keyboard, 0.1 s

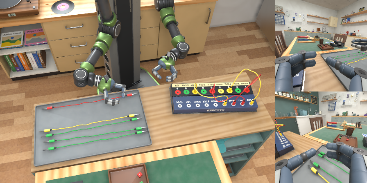R -82 1103 750, 70 18 -69, -69 -7 -72, 23, tips 0 -20 129, 12 20 131, -12 20 131. L 130 1103 878, -20 1 -98, -98 2 20, 23, tips 0 20 130, 12 -19 130, -12 -20 131. Base. Camera 1269, 0 81 59, 100 0 0

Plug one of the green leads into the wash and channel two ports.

L> x1 B 1 -15 -3.5
